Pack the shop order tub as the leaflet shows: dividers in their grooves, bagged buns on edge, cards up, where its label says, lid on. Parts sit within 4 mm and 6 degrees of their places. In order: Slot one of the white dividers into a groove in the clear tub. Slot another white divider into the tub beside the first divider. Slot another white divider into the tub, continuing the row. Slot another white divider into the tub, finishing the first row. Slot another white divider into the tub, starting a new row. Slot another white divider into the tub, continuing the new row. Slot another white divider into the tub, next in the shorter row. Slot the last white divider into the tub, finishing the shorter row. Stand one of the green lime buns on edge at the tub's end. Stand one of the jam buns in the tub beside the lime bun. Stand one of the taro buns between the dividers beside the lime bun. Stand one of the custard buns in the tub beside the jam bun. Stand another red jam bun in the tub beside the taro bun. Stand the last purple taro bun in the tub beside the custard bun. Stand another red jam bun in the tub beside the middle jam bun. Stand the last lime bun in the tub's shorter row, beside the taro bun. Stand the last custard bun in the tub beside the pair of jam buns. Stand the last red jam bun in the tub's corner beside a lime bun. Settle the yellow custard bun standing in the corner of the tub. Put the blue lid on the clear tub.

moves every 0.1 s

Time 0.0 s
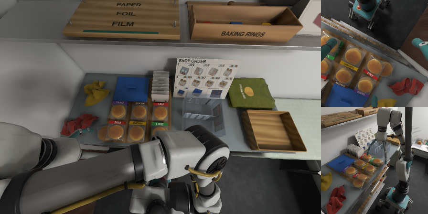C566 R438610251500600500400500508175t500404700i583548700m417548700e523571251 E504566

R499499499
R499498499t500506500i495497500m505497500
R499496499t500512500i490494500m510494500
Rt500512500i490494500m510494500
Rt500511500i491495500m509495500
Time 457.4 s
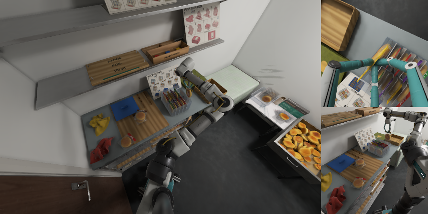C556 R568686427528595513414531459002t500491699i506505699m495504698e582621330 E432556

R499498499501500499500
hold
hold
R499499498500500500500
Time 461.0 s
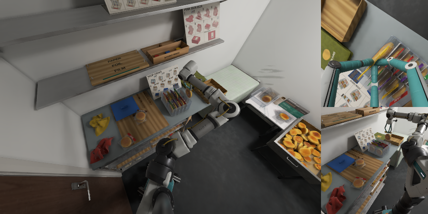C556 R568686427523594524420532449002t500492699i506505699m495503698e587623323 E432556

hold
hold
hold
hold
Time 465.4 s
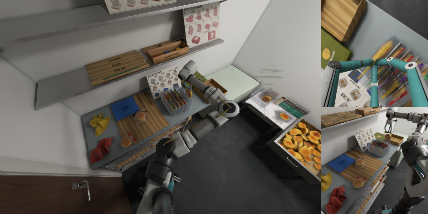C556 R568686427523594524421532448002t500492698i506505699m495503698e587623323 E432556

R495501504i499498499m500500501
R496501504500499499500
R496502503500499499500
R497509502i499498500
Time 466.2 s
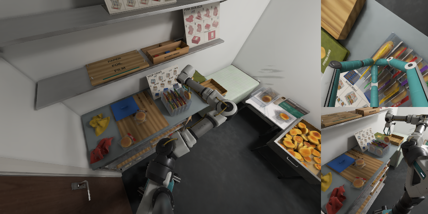C556 R566697429523594524422533447002t500492699i506505699m494504698e587625325 E432556

R500540498
R500539496
R501537495e502514505
R501535494e502514505
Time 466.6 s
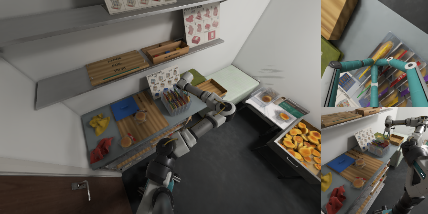C556 R567711428523594524422533447002t500492699i506505699m494503698e588628326 E432556

R502532494
R502530494
R502526495
R502523496
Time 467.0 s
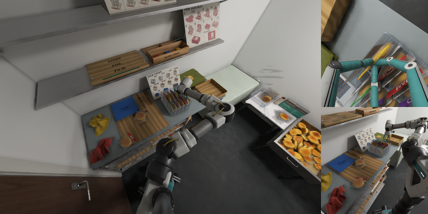C556 R568722427523594524422533447002t500492699i505505699m494503698e589631326 E432556

R502520496
R501515497
R499510498
R498506499
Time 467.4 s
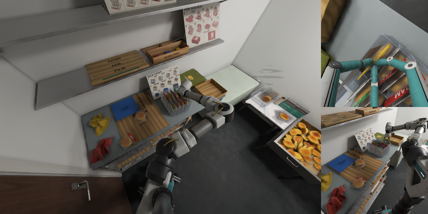C556 R568727426523594524422533447002t500492699i505505699m494503698e589632326 E432556

R497504498
R497502498
R497501498
hold
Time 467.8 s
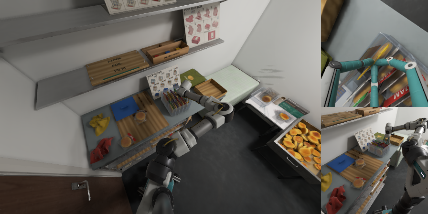C556 R568729426523594525422533447002t500492699i505505699m494503698e588633327 E432556

hold
hold
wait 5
Rt500500499i501499500m499501501
Rt500496500i505501500m495503501
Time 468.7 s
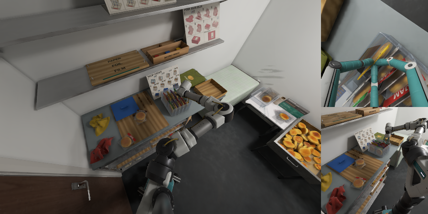C556 R568729426523594524422533447002t500491699i505505699m494503698e588633327 E432556

Rt500493500i508503500m492504501
Rt500493501i508503501m493504501
hold
Rm499501500
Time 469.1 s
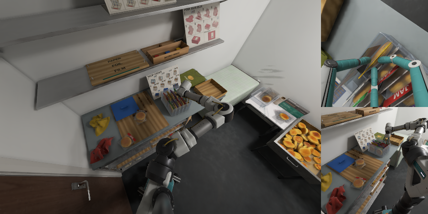C556 R568729426523594524422533447019t500484700i514508700m486508700e588633327 E432556

hold
hold
R499497499
R499495498
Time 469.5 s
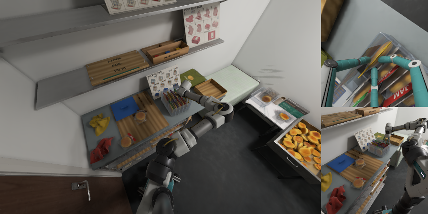C556 R568729426523594525422533447020t500484700i514508700m486508699e588633327 E432556

R498490498e500503502
R498486497
R497482497
R497481497
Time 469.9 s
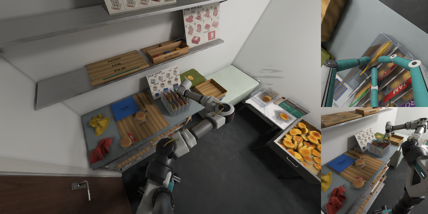C556 R567724425523594525422533447020t500484700i514508700m486508699e589633326 E432556

R498485497
hold
hold
R499498499
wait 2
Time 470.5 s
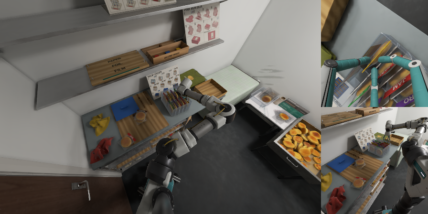C556 R567722425523594525422533447020t500484700i514508700m486508699e589631325 E432556

R500503500499502500500
R500509501497505499500
R501515502496509499500
R501519502495511498500
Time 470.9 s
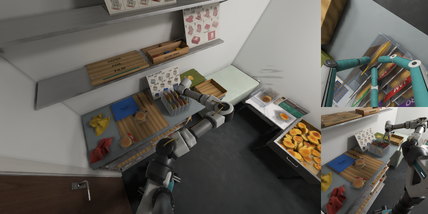C556 R567724425524595521419532450020t500484700i514508700m486508699e587632328 E432556

R501517502496510498500
R500514502496508498500
R500508501
hold
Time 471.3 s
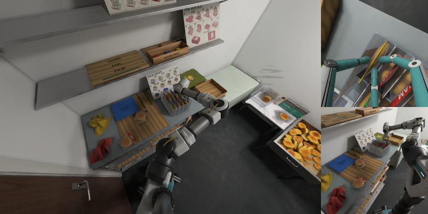C556 R568730426528595513415531457020t500484700i514508700m486508699e584633334 E432556

R500500499500501500500
hold
hold
hold
Rt500505500i495498500m504498500
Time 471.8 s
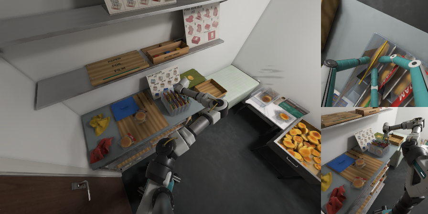C556 R568730425528595513415531458020t500484700i514508700m486508699e584633334 E432556

hold
Rt500506500i495497500m504498500
Rt500502499i498499499
Rt500503499i496498499m504498499
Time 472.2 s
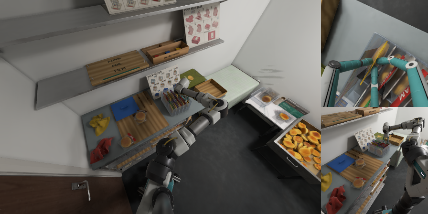C556 R568730426528595513415531458008t500490699i509505699m491506699e584633334 E432556

Rt500503499i496498499m504498499
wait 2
Ri498498499
hold
R499497498
R499495499
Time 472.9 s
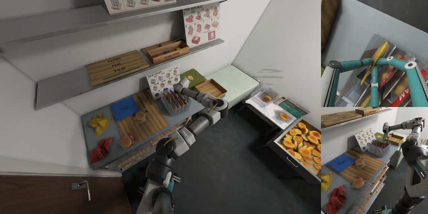C556 R568730426528595513415531458004t500491699i507504699m493505699e584633334 E432556

R499492499e499505503
R499490501
R499489502
R498490503500499500500
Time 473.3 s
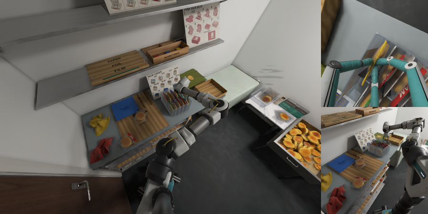C556 R568728426528595513415531458004t500491699i506504699m493505699e584634333 E432556

R498493503
R498495502
R498497502
hold
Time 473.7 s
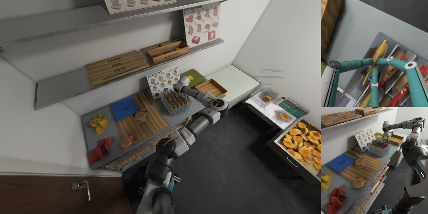C556 R568726427528595513415531457004t500491699i506504699m493505699e584633334 E432556

hold
hold
hold
hold
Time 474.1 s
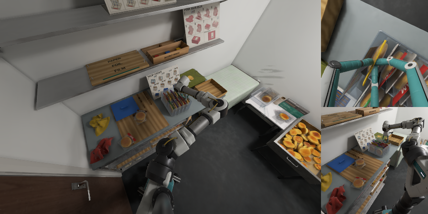C556 R568726427528595513415531457004t500491699i506504699m493505699e584633334 E432556

hold
hold
hold
hold
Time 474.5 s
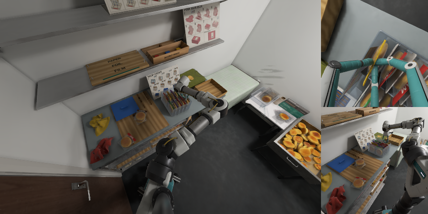C556 R568726427528595513415531457004t500491699i506504699m493505699e584633334 E432556

hold
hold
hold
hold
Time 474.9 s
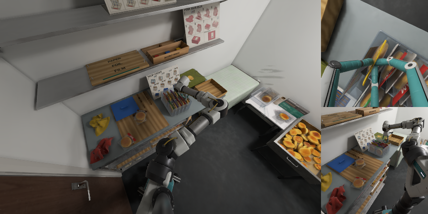C556 R568726427528595513415531457003t500491699i506504699m493505699e584633334 E432556

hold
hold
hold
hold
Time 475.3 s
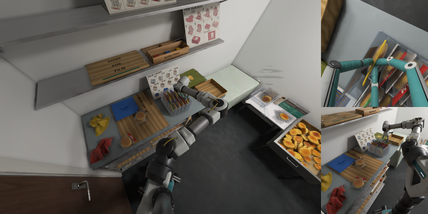C556 R568726427528595513415531457003t500491699i506504699m493505699e584633334 E432556

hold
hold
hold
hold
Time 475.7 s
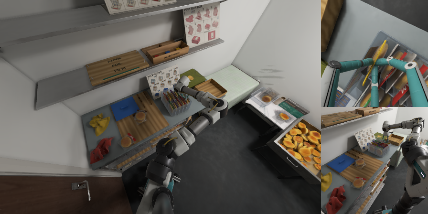C556 R568726427528595513415531457003t500491699i506504699m493505699e584633334 E432556

R500501498500502500500
R501503498501504500500
R501505498501504500500
R500505498
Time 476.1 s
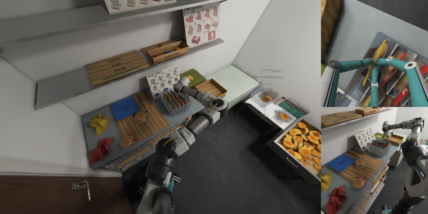C556 R568727427528595513414531460003t500491699i506504699m493505699e584634334 E432556

R498505498
R498504498
R497502498
R498501498
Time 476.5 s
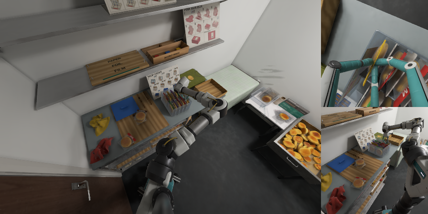C556 R568729427528595513414531460003t500491699i506504699m493505699e583634335 E432556

hold
hold
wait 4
Rt500501500i500499500m500499500
Rt500497500i504502500m496501500
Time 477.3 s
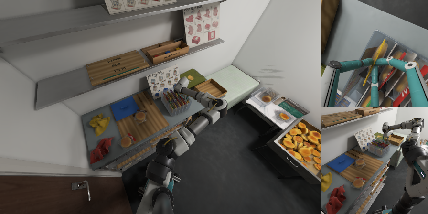C556 R568730427528595513414531460004t500491699i506504699m493505699e583634335 E432556

Rt500493501i508504501m494503501
Rt500493500m494503500
hold
hold
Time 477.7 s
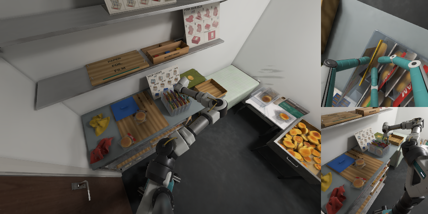C556 R568730427528595513414531460019t500483699i513508700m486508699e583634335 E432556

hold
hold
hold
hold
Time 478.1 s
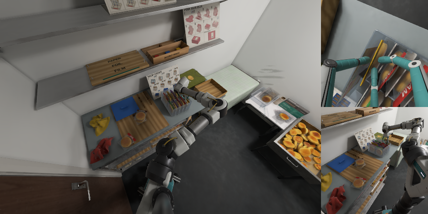C556 R568730427528595513414531460019t500483699i514508700m486508699e583634335 E432556

R499497499
R499495499
R498490498
R497486498
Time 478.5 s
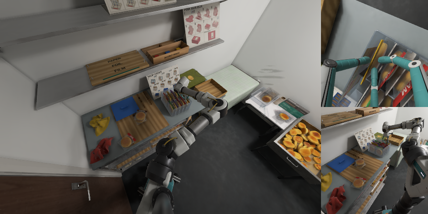C556 R568728427528595513414531460019t500483699i514508700m486508699e583634335 E432556

R496482498
R496481498
R497484498
hold
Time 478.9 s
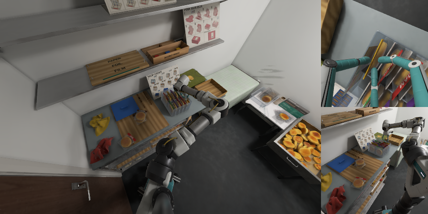C556 R567723426528595513414531461019t500483699i514508700m486508699e584632334 E432556

hold
hold
hold
R500502500500497500500
R500505502499495499500
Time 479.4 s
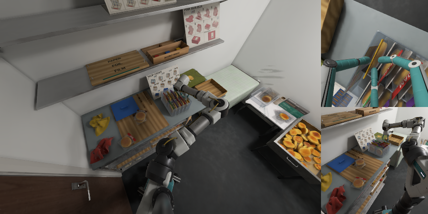C556 R567723427528595513414531459019t500483699i514508700m486508699e584632334 E432556

R501510503498494499500
R501514503498494499500
R502517502e497510508
R502517500e498511507
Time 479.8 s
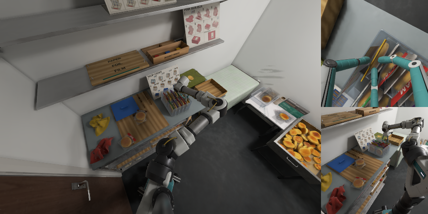C556 R568728428528595513417531453019t500483699i514508700m486508699e583633335 E432556

R501512499
hold
hold
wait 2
Rt500504501i495497500m504498501
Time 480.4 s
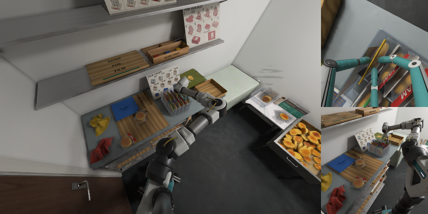C556 R568730428528595513417531453019t500484699i514508700m486508699e583635336 E432556

Rm504498500
Rt500505500i495497500m504498500
Rt500503499i497498499m504498499
Rt500504499i496498499m505497499
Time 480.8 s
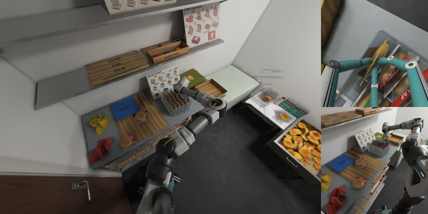C556 R568731428528595513417531453008t500489699i508505700m491506699e583635336 E432556

Rt500501500i499499500m501500500
Rt500502499i497498499m502499499
Rt500503499i497498499m502499499
hold
